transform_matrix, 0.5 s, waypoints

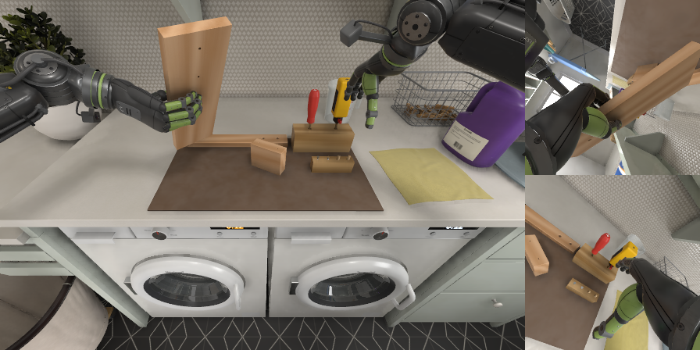R 594 -223 212, 1 -2 -100, 100 1 1, 96, tips 15 -24 117, 21 117 118, 4 117 119, -13 118 115, -28 115 94. L 560 149 247, 70 -71 1, 57 56 60, 12, tips 16 -32 125, 21 -59 125, 4 -59 124, -13 -57 122, -27 -56 109. Base. Head 0 41. Camera 109 1 439, 75 0 -66, 0 -100 0
right matrix: -0.006 1.000 0.006 0.594 1.000 0.006 -0.017 -0.223 -0.017 0.005 -1.000 0.212; gripper: 0.096; thumb: 0.015 -0.024 0.117; index: 0.021 0.117 0.118; middle: 0.004 0.117 0.119; ring: -0.013 0.118 0.115; little: -0.028 0.115 0.094
left matrix: 0.428 0.571 0.700 0.560 0.415 0.564 -0.714 0.149 -0.803 0.596 0.005 0.247; gripper: 0.012; thumb: 0.016 -0.032 0.125; index: 0.021 -0.059 0.125; middle: 0.004 -0.059 0.124; ring: -0.013 -0.057 0.122; little: -0.027 -0.056 0.109
base: 0.000 0.000 0.000
head: -0.001 0.719

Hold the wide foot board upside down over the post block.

right matrix: -0.006 1.000 0.006 0.594 1.000 0.006 -0.016 -0.223 -0.016 0.006 -1.000 0.212; middle: 0.004 0.117 0.118
left matrix: 0.611 0.375 0.697 0.577 0.589 0.372 -0.717 0.197 -0.528 0.849 0.006 0.229; gripper: 0.000; thumb: 0.012 -0.059 0.114; index: 0.020 -0.041 0.118; middle: 0.004 -0.053 0.122; ring: -0.012 -0.052 0.120; little: -0.026 -0.055 0.109
head: -0.004 0.719
